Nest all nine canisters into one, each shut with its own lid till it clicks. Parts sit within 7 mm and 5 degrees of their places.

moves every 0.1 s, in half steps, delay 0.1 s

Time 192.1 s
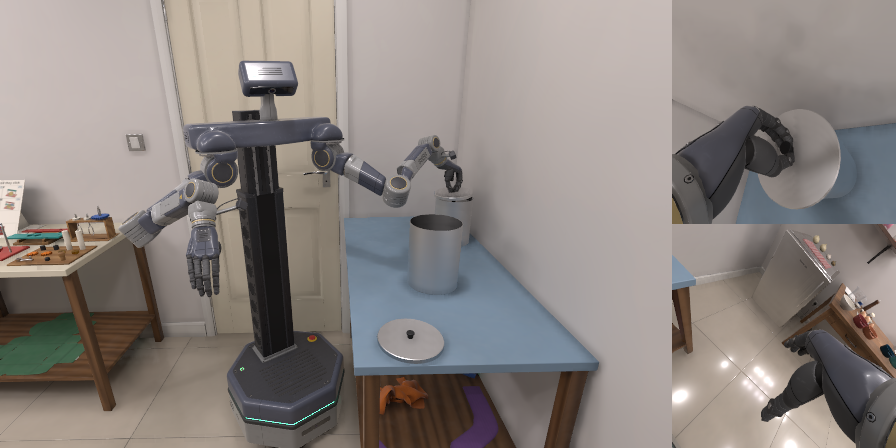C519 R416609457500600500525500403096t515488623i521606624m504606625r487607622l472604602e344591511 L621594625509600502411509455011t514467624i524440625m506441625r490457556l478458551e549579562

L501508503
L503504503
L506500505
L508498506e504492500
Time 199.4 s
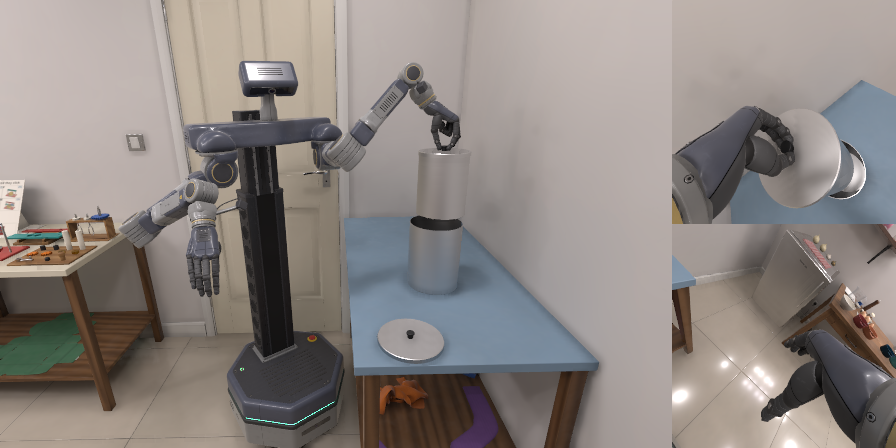C519 R417609457500600500525500403096t515488623i521606624m504606625r487607622l472604602e344591511 L581536534499600497401499513010t515466624i525440625m506441625r490457556l478458551e504538524

L497494501
hold
hold
hold
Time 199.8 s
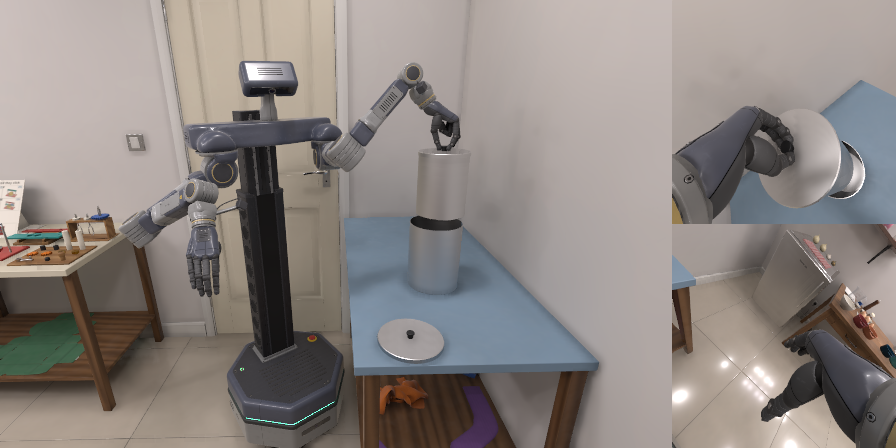C519 R417609457500600500525500403096t515488623i521606624m504606625r487607622l472604602e344591511 L581536533499600497401499513011t515466624i525440625m506441625r490457556l478458551e504538524

hold
hold
L499492506
hold
hold
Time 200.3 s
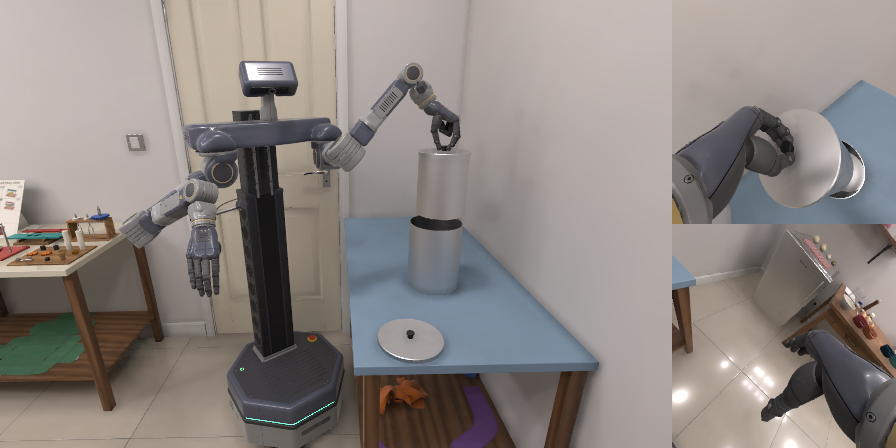C519 R417609457500600500525500403096t515488623i521606624m504606625r487607622l472604602e344591511 L581536533499600497401499513011t515466624i525440625m506441625r490457556l478458551e504538524

L498494504
hold
hold
hold
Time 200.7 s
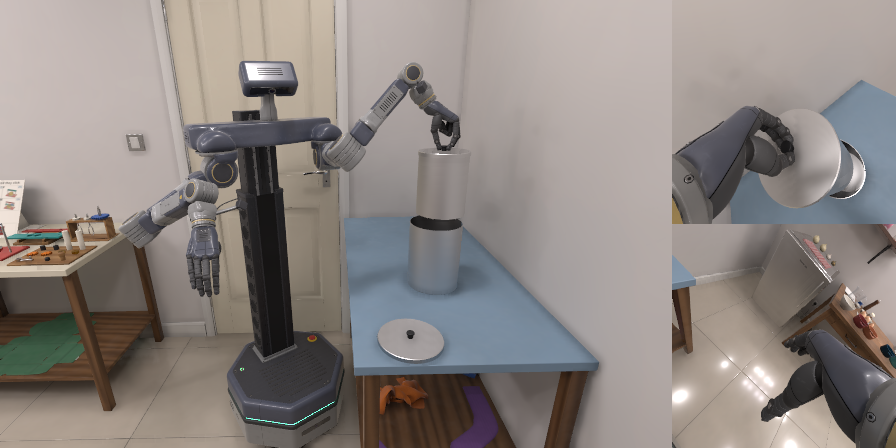C519 R417609457500600500525500403096t515488623i521606624m504606625r487607622l472604602e344591511 L581536534499600497401499513011t515466624i525440625m506441625r490457556l478458551e504538524

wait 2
L496494500
L493496497499500502500
L490498493
L490500493
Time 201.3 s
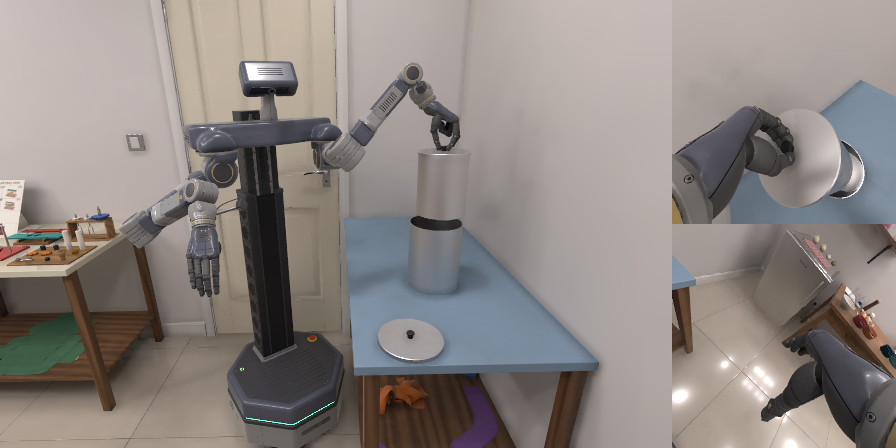C519 R417609457500600500525500403096t515488623i521606624m504606625r487607622l472604602e344591511 L581537533498600497401499513011t515467624i525440625m506441625r490457556l478458551e504538524

L491502496
L491504496502500501500t502482494
L491508496
L493514497499500502500
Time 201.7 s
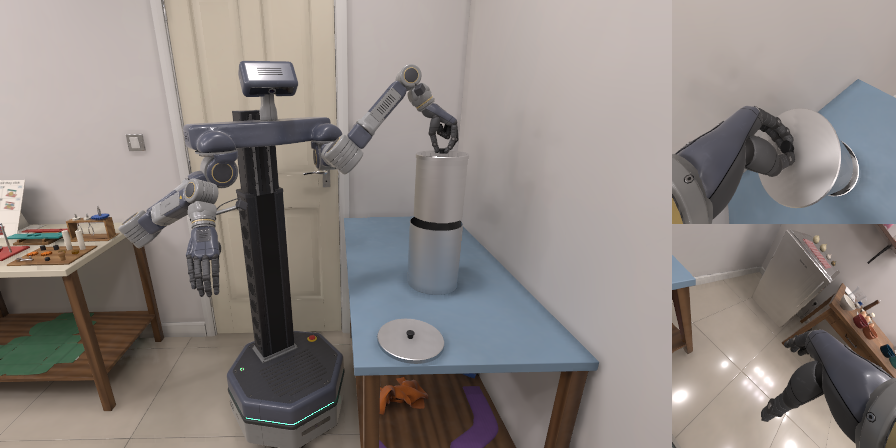C519 R416609457500600500525500403096t515488623i521606624m504606625r487607622l472604602e344591511 L579538531498600498401498513011t515467624i525440625m506441625r490457556l478458551e502540523

L496524498499500502500
L497532501e489526495
L498546504e481534494
L498558504e485540495
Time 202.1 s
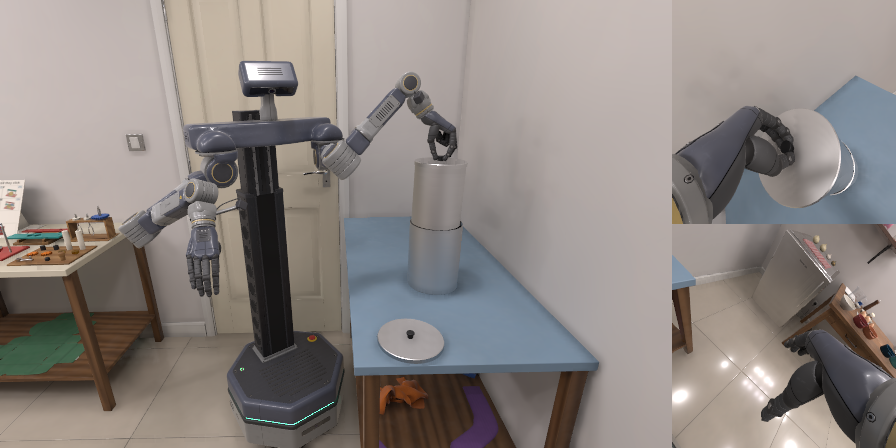C519 R416609457500600500525500403096t515488623i521606624m504606625r487607622l472604602e344591511 L578545530497600498401497513011t515467624i525440625m506441625r490457556l478458551e500544522

L498570504t501483494i498509497e484556497
L499580502e477558498
L499582502
L498582504
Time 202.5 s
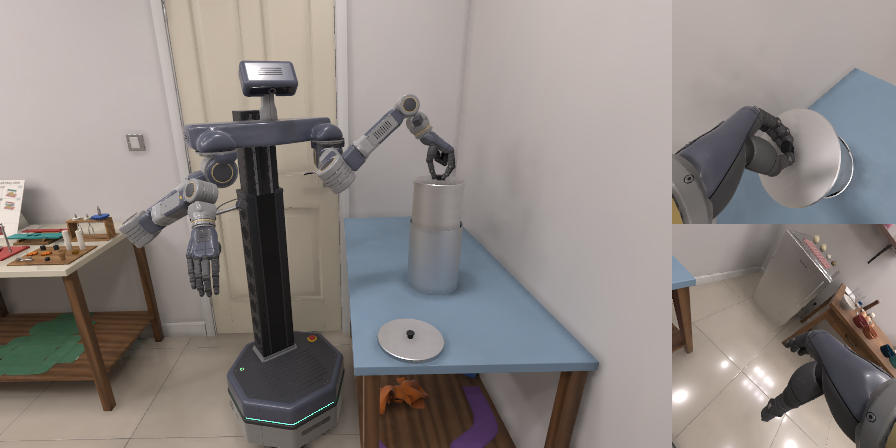C519 R417609457500600500525500403096t515488623i521606624m504606625r487607622l472604602e344591511 L578561530497600498401497513011t514467624i525440625m506441625r490457556l478458551e496556521

L498582504
L498580504
L497574503e475550511
L498568504e477544512
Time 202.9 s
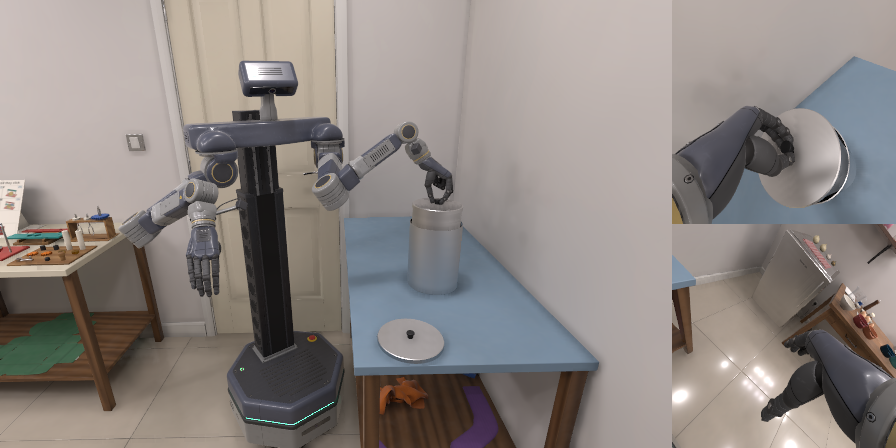C519 R416609457500600500525500403096t515488623i521606624m504606625r487607622l472604602e344591511 L578581530497600498401497513011t514467624i525440625m506441625r490457556l478458551e491570523

L499556502e484538512
L499546502e486532511
L498536504e490522508
L498524504e493514506
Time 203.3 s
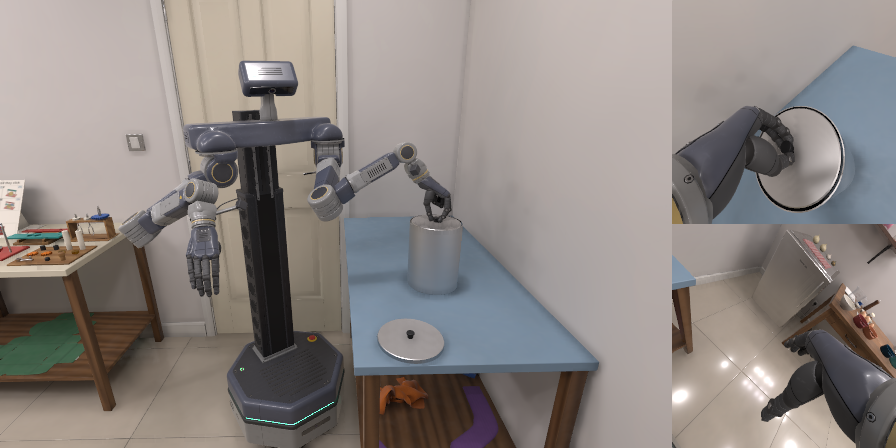C519 R416609457500600500525500403096t515488623i521606624m504606625r487607622l472604602e344591511 L578595530497600498401497513011t514467624i525440625m506441625r490457556l478458551e487578526

L499512502
L499508502
Lt502482494
Lt502481493
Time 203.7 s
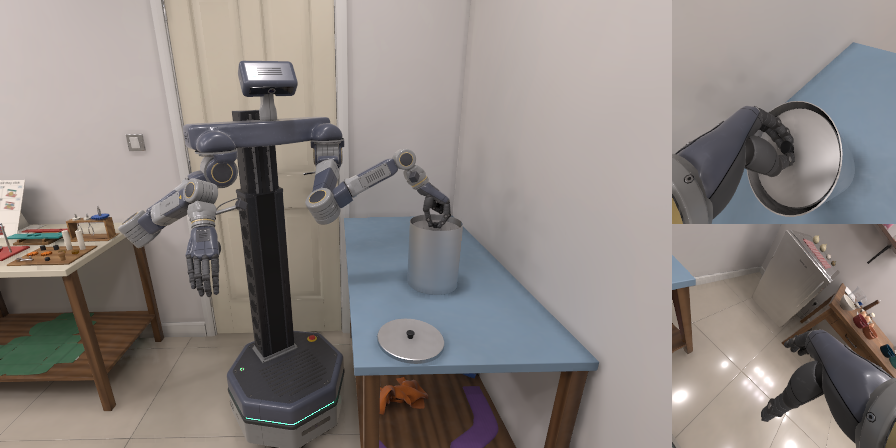C519 R416609458500600500525500403096t515488623i521606624m504606625r487607622l472604602e344591511 L578599530498600497401498513011t514467624i524441625m506441625r490457556l478458551e485581527

hold
hold
L498512504503500499500t502486495i498506498m500506497
L498512504505500498500t500495499i499502500m500502499
L499512502504500500500t500501500i500499500m500499500
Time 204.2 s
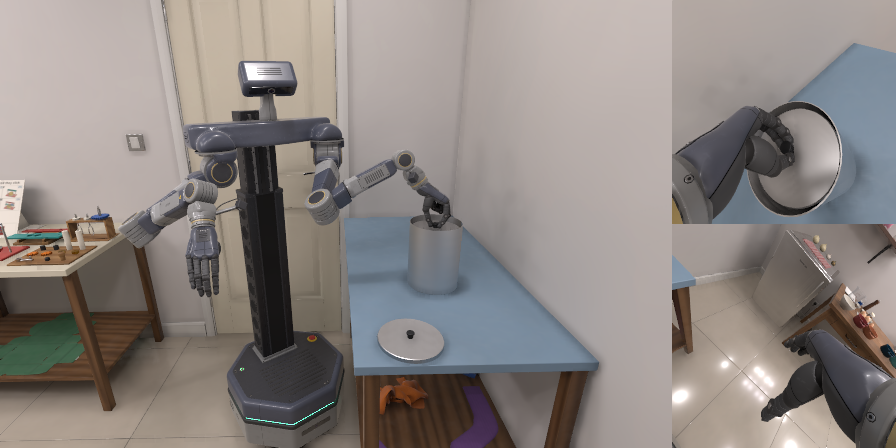C519 R416609457500600500525500403096t515488623i521606624m504606625r487607622l472604602e344591511 L578599530500600498401500513011t514467624i524441625m506441625r490457556l478458551e485582527

Lt500503500i500498500m500498500
L500510504t500504500i500496500m500497500
L500508504t500506501i500495500m500496500
L500502504t501514501i501486500m500486500r500502504l501502502
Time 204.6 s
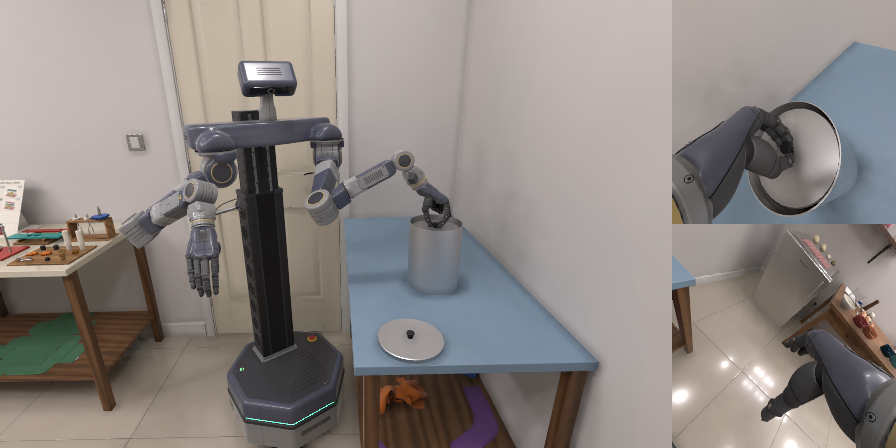C519 R416609457500600500525500403096t515488623i521606624m504606625r487607622l472604602e344591510 L578599530500600499401500513014t514468623i524439625m506439625r490457556l478458551e484582528

L498498504t501517501i500483500m500483500r500501504l500501503
L498498504t501516500i499489500m500489500r500502507l501502505
Lt501511499i499498500m500498500r500500504l500501503
Lt500499500r500500503l501502503
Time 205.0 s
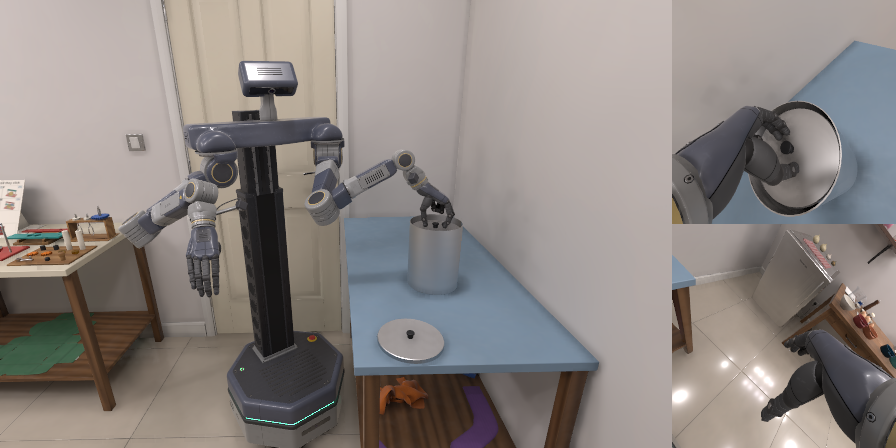C519 R416609457500600500525500403096t515488623i521606624m504606625r487607622l472604602e344591510 L578599530499600500401499513046t515485624i524423625m506424625r490459562l478460555e485582527

Lt500495500i500502500r500500502l501501503
Lm500501500r500500502
Lt500497500r500500502
L501500503l500500501
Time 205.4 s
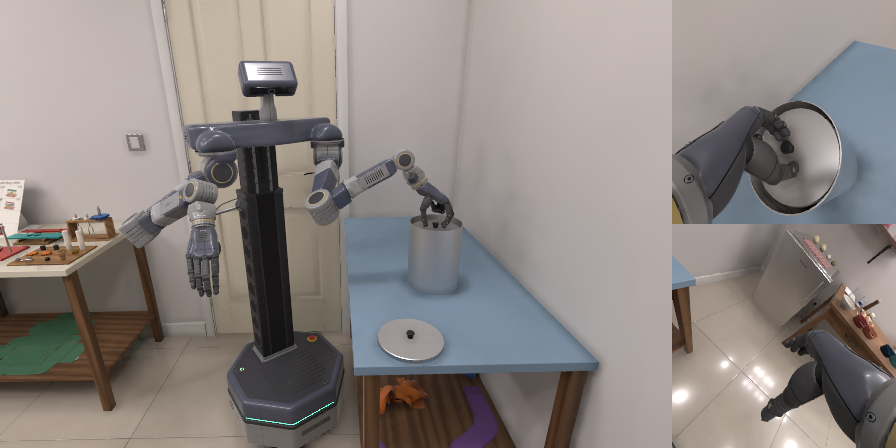C519 R416609457500600500525500403096t515488623i521606624m504606625r487607622l472604602e344591511 L577599530499600500401499513041t515482624i524425625m506426625r490459565l479461559e484582527

L502500501r500501501
hold
hold
hold
L501490503
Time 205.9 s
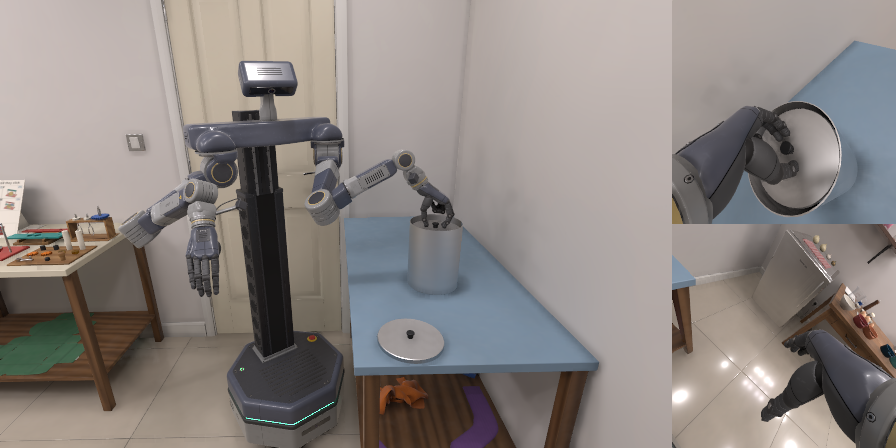C519 R416609457500600500525500403096t515488623i521606624m504606625r487607622l472604602e344591511 L578599530499600500401499513040t515481624i524425625m506426625r490460566l479461559e485582527

L501478503
L500464504
L499454502500502500500
L492450483500504500500
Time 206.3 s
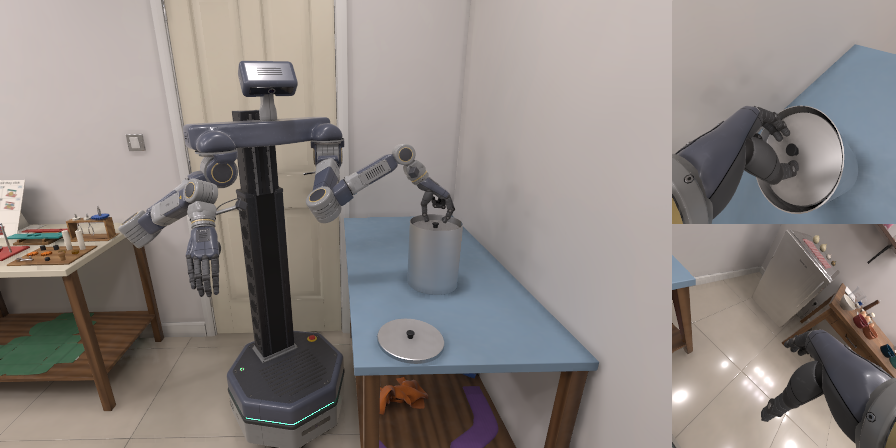C519 R416609457500600500525500403096t515488623i521606624m504606625r487607622l472604602e344591511 L578593530499600500401499513040t515481624i524425625m506426625r490460566l479461559e486580526

L483458460500508500500e489470491
L470484434500514500500e469486497
L462510415500518500500
L459530407500520500500
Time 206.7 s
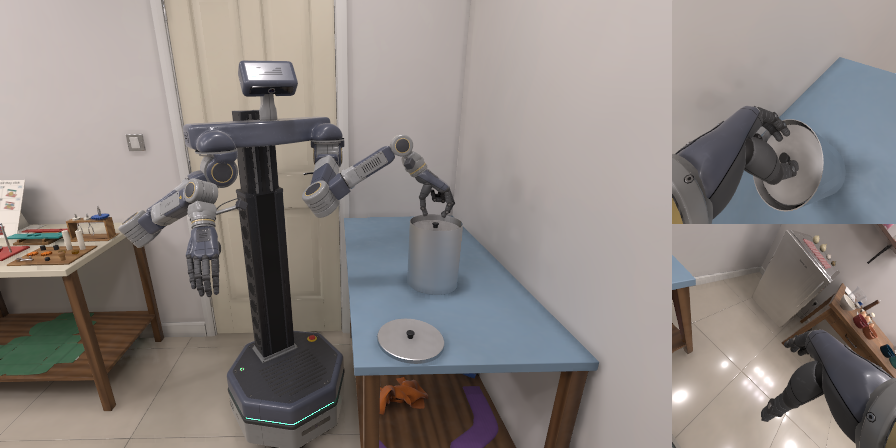C519 R416609457500600500525500403096t515488623i521606624m504606625r487607622l472604602e344591511 L573587518500600500402499521040t515481624i524425625m506426625r490460566l479461559e483574525

L461540410498520499500
L463552416497518501500
L464558418499518502500e469522515
L464560418500518500500
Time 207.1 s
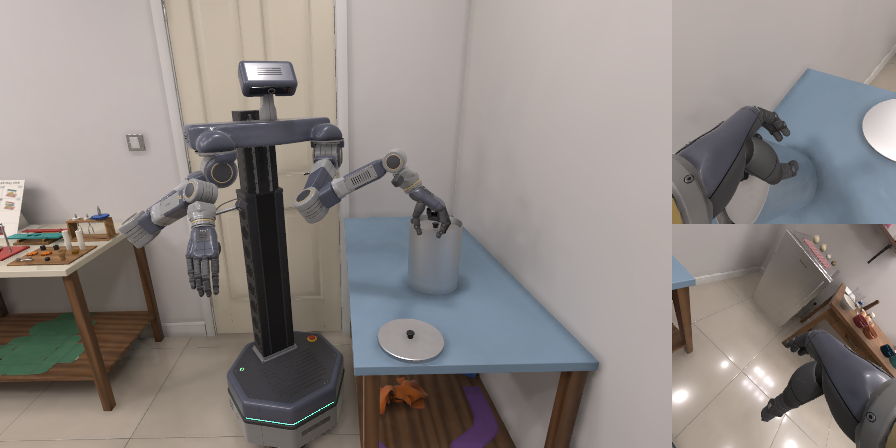C519 R416609457500600500525500403096t515488623i521606624m504606625r487607622l472604602e344591511 L564597498499600500406499535040t515481624i524425625m506426625r490460566l479461559e476580528

L464560420498518499500
L465560421498518499500
L465560421498516499500
L465560421498516499500
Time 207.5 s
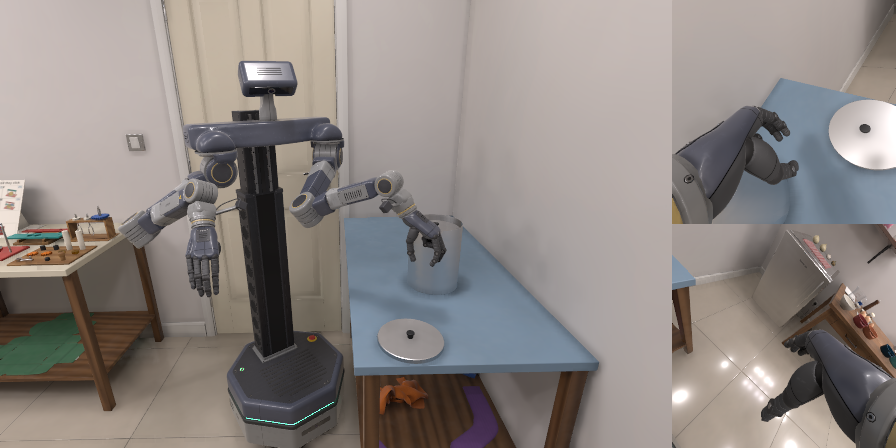C519 R416609457500600500525500403096t515488623i521606624m504606625r487607622l472604602e344591511 L556610480500600501412500548040t515481624i524425625m506426625r490460566l479461559e472585531

L464560420497518501500e504506502
L465560421499518502500e510500498
L466560424500516500500e517500497
L471562432498514499500
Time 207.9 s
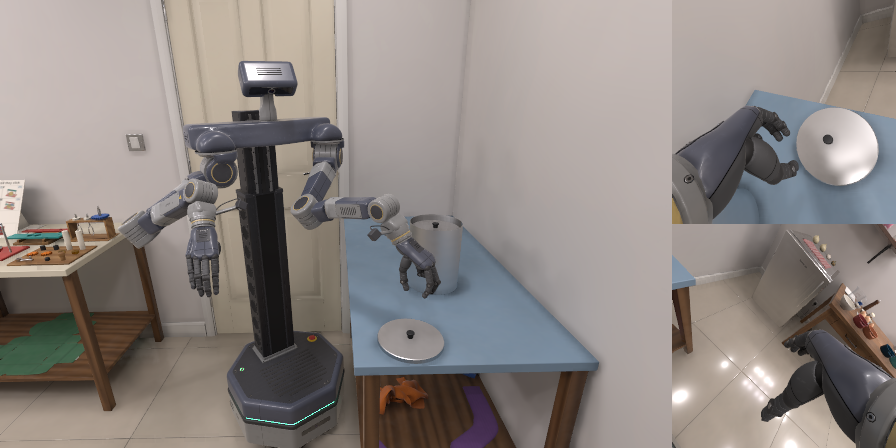C519 R416609457500600500525500403096t515488623i521606624m504606625r487607622l472604602e344591510 L548624461499600501419499559040t515481624i524425625m506426625r490460566l479461559e473587531

L476564445498512499500
L486564467498508499500
L495560487
L501546498
